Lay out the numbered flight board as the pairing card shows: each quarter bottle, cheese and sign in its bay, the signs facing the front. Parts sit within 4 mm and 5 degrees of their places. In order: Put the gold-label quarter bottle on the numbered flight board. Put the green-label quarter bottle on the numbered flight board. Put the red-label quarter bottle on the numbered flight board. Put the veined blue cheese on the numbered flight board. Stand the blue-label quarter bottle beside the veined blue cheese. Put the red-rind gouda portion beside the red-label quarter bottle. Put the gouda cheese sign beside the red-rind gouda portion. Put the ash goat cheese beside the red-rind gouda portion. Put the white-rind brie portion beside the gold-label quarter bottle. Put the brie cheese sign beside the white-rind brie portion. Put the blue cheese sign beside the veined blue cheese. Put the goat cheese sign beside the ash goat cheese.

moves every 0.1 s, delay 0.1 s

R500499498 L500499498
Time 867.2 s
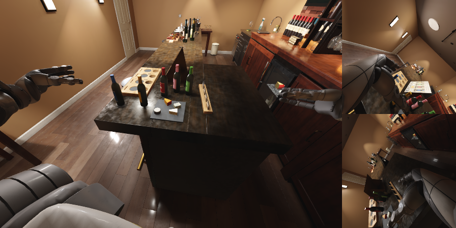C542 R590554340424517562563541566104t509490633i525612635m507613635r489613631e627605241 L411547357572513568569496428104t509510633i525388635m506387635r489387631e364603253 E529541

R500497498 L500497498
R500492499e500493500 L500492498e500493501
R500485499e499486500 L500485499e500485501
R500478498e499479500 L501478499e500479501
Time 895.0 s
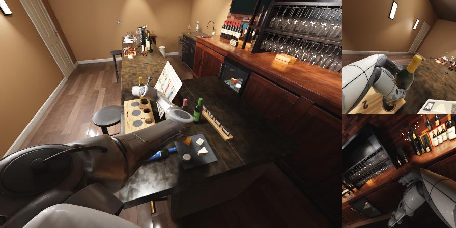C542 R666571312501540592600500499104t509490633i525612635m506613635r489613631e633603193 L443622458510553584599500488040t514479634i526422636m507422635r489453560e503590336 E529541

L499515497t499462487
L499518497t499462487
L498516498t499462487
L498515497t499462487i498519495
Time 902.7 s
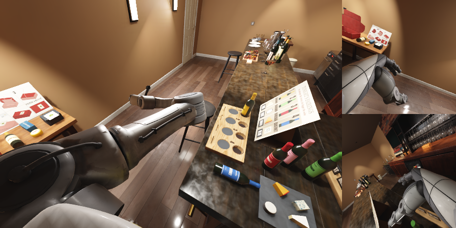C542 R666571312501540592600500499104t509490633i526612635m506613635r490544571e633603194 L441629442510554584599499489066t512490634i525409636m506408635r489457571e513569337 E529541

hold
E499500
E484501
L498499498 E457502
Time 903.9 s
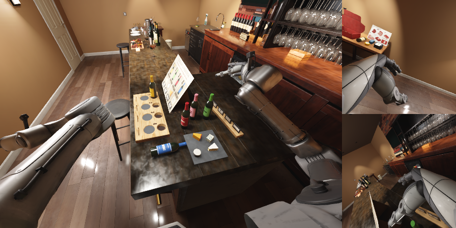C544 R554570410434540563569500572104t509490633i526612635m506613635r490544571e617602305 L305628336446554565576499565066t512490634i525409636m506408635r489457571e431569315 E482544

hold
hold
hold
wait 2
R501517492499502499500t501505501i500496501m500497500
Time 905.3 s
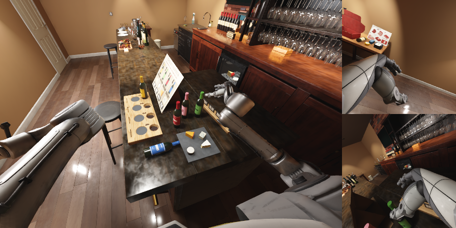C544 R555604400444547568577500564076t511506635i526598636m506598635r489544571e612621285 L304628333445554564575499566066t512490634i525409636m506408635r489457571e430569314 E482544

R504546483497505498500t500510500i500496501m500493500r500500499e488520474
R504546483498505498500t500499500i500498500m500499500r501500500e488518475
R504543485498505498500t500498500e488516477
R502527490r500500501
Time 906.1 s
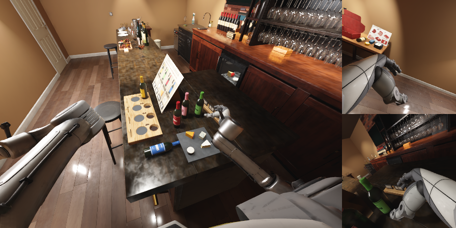C544 R558629392452553570582500557075t511505634i526597635m506596635r489544571e607630272 L304628333445554564575499566066t512490634i525409636m506408635r489457571e430569314 E482544

hold
R499497498
R499497498
R499497498
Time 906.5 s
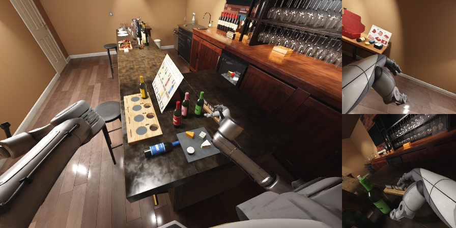C544 R558629392452553570582500557075t511505634i526597635m506596635r489544571e607630272 L304628333445554564575499566066t512490634i525409636m506408635r489457571e430569315 E482544

hold
hold
hold
R489503516
R478507532500501501500t500501500i500498500m500498500e475507535
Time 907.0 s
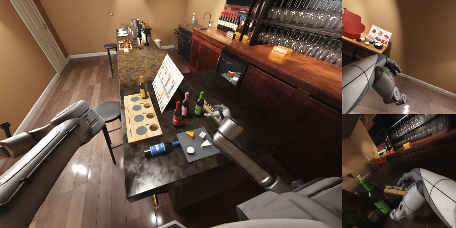C544 R557629392452553570582500557075t511505634i526597635m506596635r489544571e606630274 L304628333445554564575499566066t512490634i525409636m506408635r489457571e430569315 E482544

R473508538t501504500i500495500m500495500e471506540
R476505533t501508500i500495500e475503534
R482503524t501504500i500495500m500495500
R488501516t501504500i500495500m500495500
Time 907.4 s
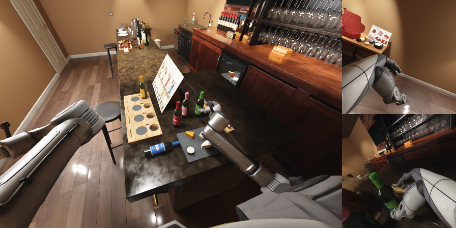C544 R547632408452553570583501556064t512511634i526591635m506591635r489544571e596632287 L304628333445554564575499566066t512490634i525409636m506408635r489457571e430569314 E482544

R494500507t500499500i500499500m501500500
R497499501t500509499i500496500m500496499r500500499
Rt500501500i500499500m500499500r500499500
Rt500503500i500497500m500497500r500499500
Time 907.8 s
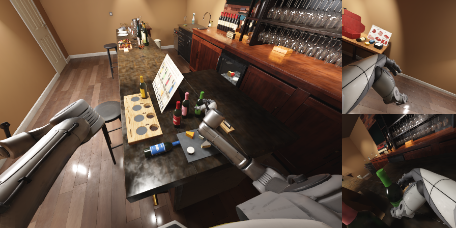C544 R545632410452553570583501556057t513515634i526588635m507588635r489544571e594632290 L304628333445554564575499566066t512490634i525409636m506408635r489457571e430569315 E482544

Rt500503500i500495500m500496500r500500501
Rm500495500r500501500
Rt501504500i500495500m500495500
Rt501504500i500495500m500495500
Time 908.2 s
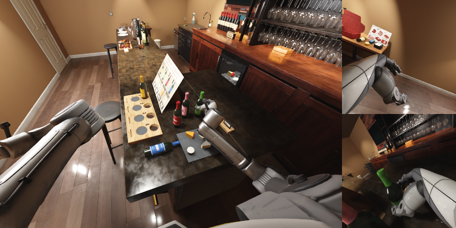C544 R545632410452553570583501556049t513518634i526583635m507583635r489544571e594632290 L304628333445554564575499566066t512490634i525409636m506408635r489457571e430569314 E482544

Ri500495500m500499500
Rt501504500i500499500m500501500
Rt501513498i499494499m500494498r500500499
Rt502526494i498487497m500486496r500500497
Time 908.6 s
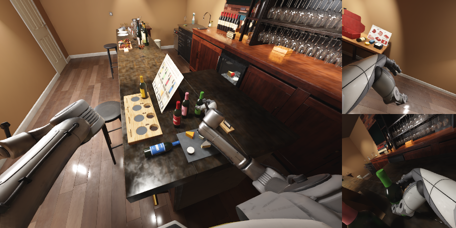C544 R545632410452553570583501556045t514521634i526581636m507582635r489544571e594632290 L304628333445554564575499566066t512490634i525409636m506408635r489457571e430569314 E482544

Rt503536488i498479495m499481494
R500498498t503535488r500500497
R500493498t503537488i498479495m499481494r500500497
R500486498t503536488r500500497
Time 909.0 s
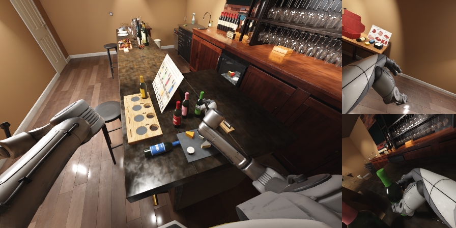C544 R545632410452553570583501556041t514523634i526580635m506580635r489544568e594632290 L304628333445554564575499566066t512490634i525409636m506408635r489457571e430569314 E482544

R500475499t503537488r500500497e504492512
R499469499t503537487r500501497e505490515
R500476498t503538487r500501497
Rt503538487r500501497
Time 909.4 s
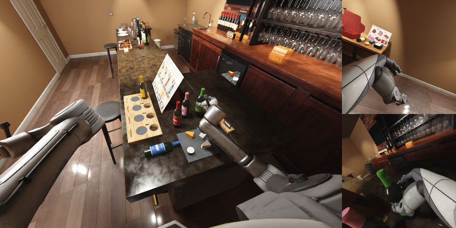C544 R545623410452553570583501556041t514522634i525579635m506579635r489544564e596629293 L304628333445554564575499566066t512490634i525409636m506408635r489457571e430569314 E482544

Rt503537487
Rt503537487r500501498
R499494498t503537487
R498475499t503537487r500501499
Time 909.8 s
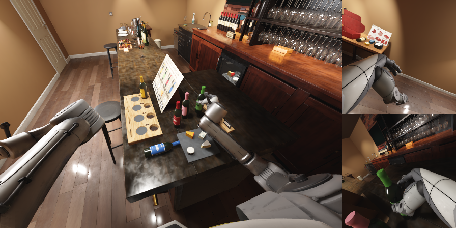C544 R545622410452553570583501556041t514522634i525579635m506579635r489546561e596629294 L304628333445554564575499566066t512490634i525409636m506408635r489457571e430569314 E482544

R497454499500499500500t503537487e502485523
R497442499t503537487e503479530
R496440499500498499500t503537487e502477532
R496440499t503537487e499477533
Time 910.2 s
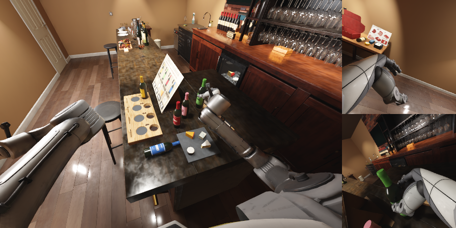C544 R544605410451553569582501557041t514522634i525579635m506579635r489546560e597622303 L304628333445554564575499566066t512490634i525409636m506408635r489457571e430569314 E482544

R497440499t502537487e498475534
R497441499500499500500t502537487e496473535
R496441499t502537487e495471535
R495441499500499500500t502537487e492469535
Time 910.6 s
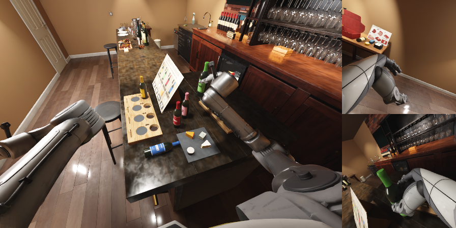C544 R543581411450553569581501558041t514522634i525579635m506579635r489546560e596611317 L304628333445554564575499566066t512490634i525409636m506408635r489457571e430569314 E482544

R492442500500499500500t502537487e488468535
R482447502500498500500t502537487e481468535
R470454504t502537487e473470535
R457468507501498500500t502537488e465476532
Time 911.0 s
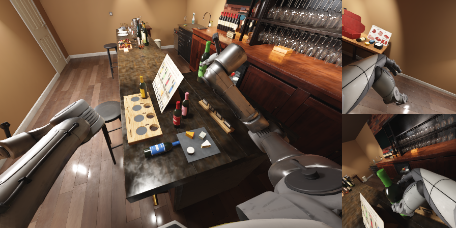C544 R536558412449554567580501560041t514522634i525579635m506579635r489546560e589599331 L304628333445554564575499566066t512490634i525409636m506408635r489457571e430569314 E482544

R449480509t502537488e460483527
R445491511t502537487e458488522
R444496510500499500500t502537487m500483494e458490518
R444498509500498500500t502537487e458491515
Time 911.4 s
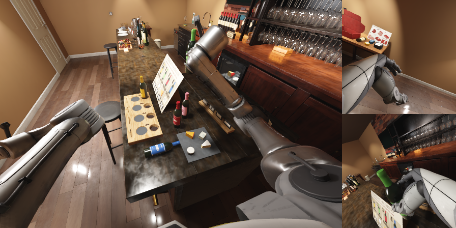C544 R518553416448553567579500561041t514522634i525579635m506579635r489546560e573592341 L304628333445554564575499566066t512490634i525409636m506408635r489457571e430569314 E482544

R445497509t501537488e458490513
R445498510501498501500t501537488e458489511
R445498510t501537488e458489509
R445499510500498501500t501537488e457487507
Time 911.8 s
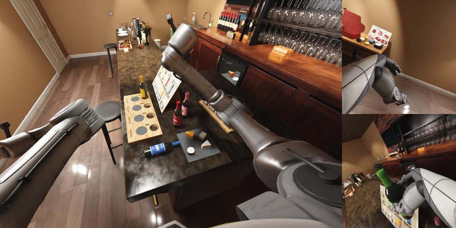C544 R495553421447553566578500563041t514522634i526579635m507579635r489546560e556588345 L304628333445554564575499566066t512490634i525409636m506408635r489457571e430568314 E482544

R445499510t501537488e457486505
R445501510500498500500t501537488e457486503
R447506509t501537487m500483495e459488501
R454519508t501537487
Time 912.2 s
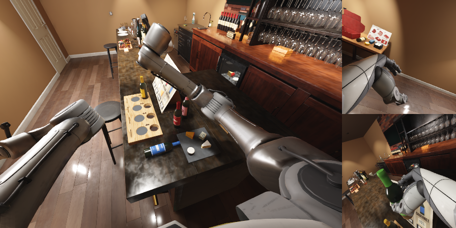C544 R472554426446554564576501564041t514522634i526579635m507579635r489546560e539582347 L304628333445554564575499566066t512490634i525409636m506408635r489457571e430569314 E482544

R463532507501499501500t501537488
R476545505t501537487m499482494
R488553502500499501500t501537487e497525489
R496557500t501537487e504527489
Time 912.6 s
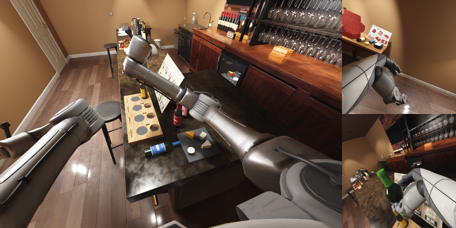C544 R457571429445553564576501565041t514522634i526579635m507579635r489546560e533589343 L304628333445554564575499566066t512490634i525409636m506408635r489457571e431568314 E482544

R500556499t501537487e506527488
R500556499t501537487e504526487
R499555499t501537487e502523487
R498555499t501537487e500521487
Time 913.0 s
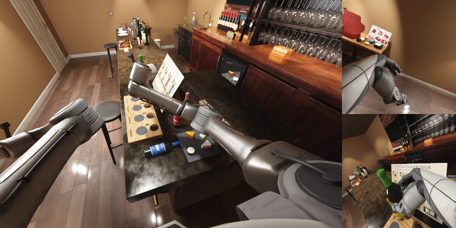C544 R456592430444553564576501565041t514522634i526579635m507579635r489546560e535600338 L304628333445554564575499566066t512490634i525409636m506408635r489457571e430568314 E482544

R498555498t501537487e499520487
R499556498t501537487e497518488
R499551499t501537487e495515489
R500532498t501537487
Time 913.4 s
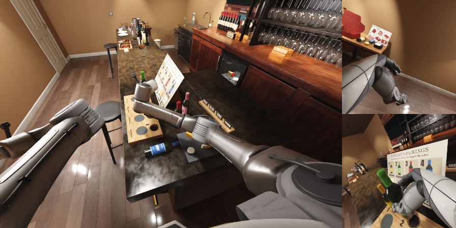C544 R455615430444553564576501565041t514522634i526579635m507579635r489546560e535608332 L304628333445554564575499566066t512490634i525409636m506408635r489457571e430568314 E482544

R501510498t501537487
Rt501537487
Rt501537487
Rt501537487
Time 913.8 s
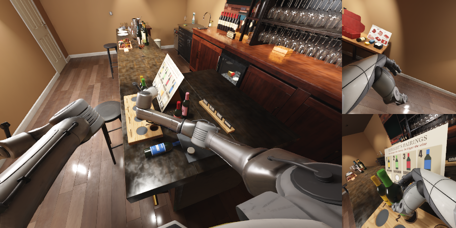C544 R455621430444553564576501565041t514522634i526579635m507579635r489546560e535609332 L304628333445554564575499566066t512490634i525409636m506408635r489457571e430568314 E482544

Rt500537487
R502498499t500537487
R503498499t500537487
Rt500537487
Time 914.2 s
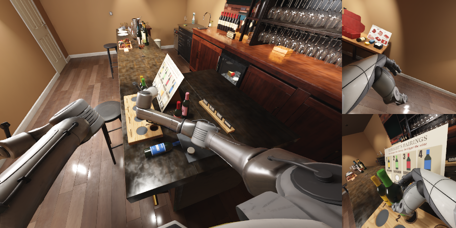C544 R455621430444553564576501565041t514522634i526579635m507579635r489546560e535609332 L304628333445554564575499566066t512490634i525409636m506408635r489457571e430568314 E482544

Rt500537487
Rt500537487
Rt500537487
R501503497t500537487
R502511496499501499500t500537487
R502517496498501499500t500537487
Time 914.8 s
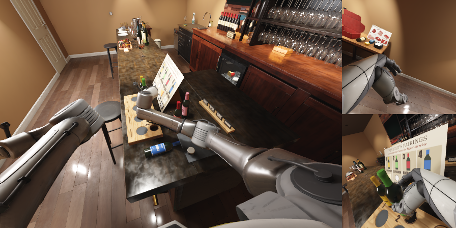C544 R455623430445554564576501565041t514522634i526579635m507579635r489546560e535610331 L304628333445554564575499566066t512490634i525409636m506408635r489457571e430568314 E482544

R501517497t500537487
R501513498t500537487
R502509498t500537487
R502504498t499520496i499490498m500491498
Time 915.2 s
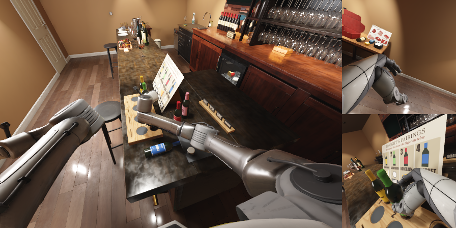C544 R455629430445555563576501565041t514522634i526579635m507579635r489546560e534612329 L304628333445554564575499566066t512490634i525409636m506408635r489457571e430568314 E482544

R501501498t500499500i500499500m500499500
Ri500501500m500501500
hold
Rt500501500i500501500m500501500
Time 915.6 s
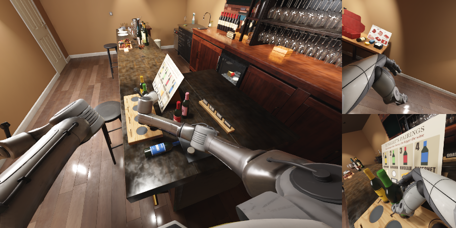C544 R455630430445555563576501565045t514520634i526581636m507581635r489546560e533612329 L304628333445554564575499566066t512490634i525409636m506408635r489457571e430568314 E482544

Rt500499500i500501500m500501500
Rt499496500i500505500m500505500r500500501
Rt499492500i500508500m500509500r500498505
Rt499491500i500510500m500510500r500499506
Rr500499506
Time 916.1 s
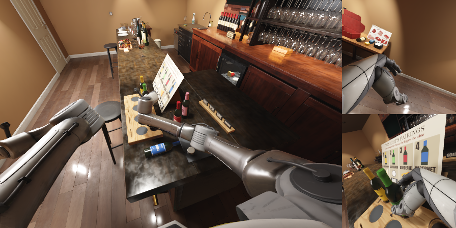C544 R455630430445555563576501565057t513514634i526587636m507588635r489545563e534612329 L304628333445554564575499566066t512490634i525409636m506408635r489457571e430568314 E482544

Ri500503500m500502500r500499506
hold
Rr500499503
hold
